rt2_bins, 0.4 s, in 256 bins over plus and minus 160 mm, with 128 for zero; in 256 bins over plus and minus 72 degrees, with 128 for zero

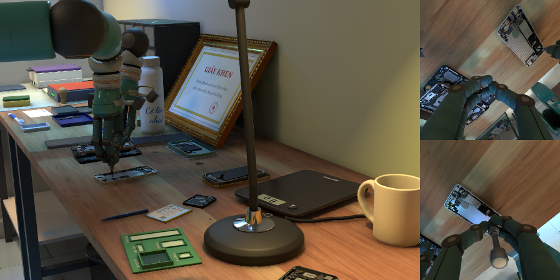R 512 -84 59, 0 -1 -100, -69 -72 0, 3, tips 0 -9 145, 12 9 146, -12 13 145. L 562 49 56, -29 -12 -95, -70 -65 29, 0, tips 0 6 145, 12 -4 146, -12 -3 146. Base. Camera 172 -1256 391, 43 87 -25, 90 -45 -2

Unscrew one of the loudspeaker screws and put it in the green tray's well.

0 127 127 136 128 128 90 255 128 123 131 128 132 130 128 132 130 128 128 128 128 128 128 255 128 128 128 128 128 128 128 128 128 128 128 128
